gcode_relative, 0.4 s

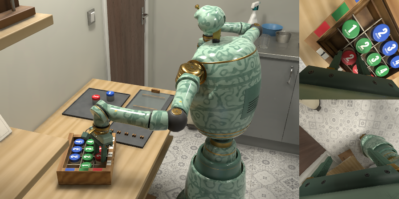R 341 -353 990, 0 0 -100, -100 8 0, 110. L 195 707 915, 2 11 -99, 98 -20 0, 43. Base. Camera -695 1463 1820, 56 -68 -48, -77 -64 1

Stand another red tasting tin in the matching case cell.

T2 G91 G1 X-0.7 Y-0.5 Z-5.3 A0.0 B0.1 C0.5 S57.7
